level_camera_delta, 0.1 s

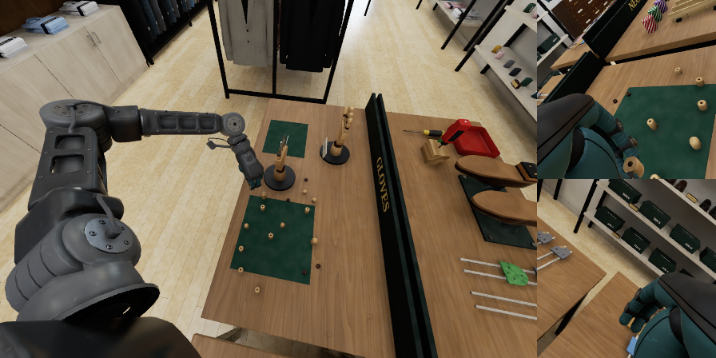R 484 399 -280, 0 100 1, 100 0 -6, 56, tips 15 11 124, 24 82 125, 6 82 125, -10 41 66. L -63 613 391, 2 100 -1, -60 2 80, 5, tips 14 -36 124, 24 -60 126, 6 -52 124, -10 -43 55. Base. Head 53 56. Camera 1521, 0 83 56, 100 0 0

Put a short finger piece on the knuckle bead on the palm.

R500500500500500500501t500500500r500500500 L526463529500480499495t504485495i498514495m500502499
